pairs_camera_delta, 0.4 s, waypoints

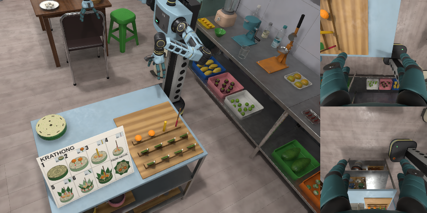R -551 -696 1869, -1 77 64, 87 -31 39, 112, tips 19 -66 131, 19 66 131, -19 66 131, -19 -66 131. L -24 -226 1490, -11 65 75, -48 -70 53, 112, tips 19 66 131, 19 -66 131, -19 -66 131, -19 66 131. Base. Camera 2076, 11 -65 -75

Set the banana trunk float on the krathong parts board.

R: position x=-1 y=+0 z=+0 rotation rx=+0.0 ry=+0.0 rz=+0.0 thumb thumb_x=+0 thumb_y=+0 thumb_z=+0 index index_x=+0 index_y=+0 index_z=+0 middle middle_x=+0 middle_y=+0 middle_z=+0 ring ring_x=+0 ring_y=+0 ring_z=+0 | L: position x=-1 y=+0 z=+0 | base forward=+76 left=-42 turn_left=+7.3
